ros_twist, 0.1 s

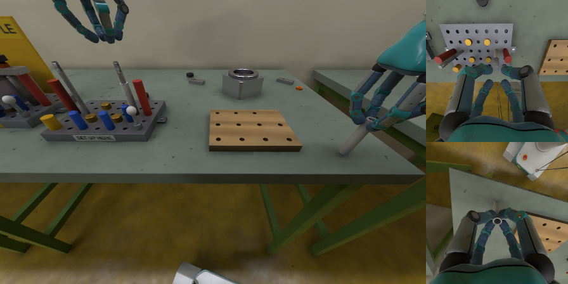R 430 -165 905, 0 0 -100, 21 98 0, 13, tips 0 -12 124, 13 0 123, 0 14 124, -14 0 124. L 407 316 1010, 0 0 -100, 88 -47 0, 24, tips 0 19 123, 19 0 123, 0 -19 123, -19 0 124. Base. Camera 157 26 1033, 71 23 -66, 31 -95 0

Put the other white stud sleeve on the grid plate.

right_twist: {linear: {x: 0.000, y: -0.003, z: 0.192}, angular: {x: 0.00, y: 0.00, z: 0.00}}
right_gripper: {position: 0.000}
right_thumb: {thumb_x: 0.000, thumb_y: -0.042, thumb_z: -0.007}
right_index: {index_x: -0.021, index_y: 0.000, index_z: 0.001}
right_middle: {middle_x: 0.000, middle_y: 0.045, middle_z: 0.004}
right_ring: {ring_x: -0.042, ring_y: 0.000, ring_z: 0.003}
left_twist: {linear: {x: 0.000, y: 0.000, z: 0.000}, angular: {x: 0.00, y: 0.00, z: 0.00}}
left_gripper: {position: 0.025}
left_thumb: {thumb_x: 0.000, thumb_y: 0.000, thumb_z: 0.000}
left_index: {index_x: 0.000, index_y: 0.000, index_z: 0.000}
left_middle: {middle_x: 0.000, middle_y: 0.000, middle_z: 0.000}
left_ring: {ring_x: 0.000, ring_y: 0.000, ring_z: 0.000}
cmd_vel: {linear: {x: 0.000, y: 0.000}, angular: {z: 0.00}}
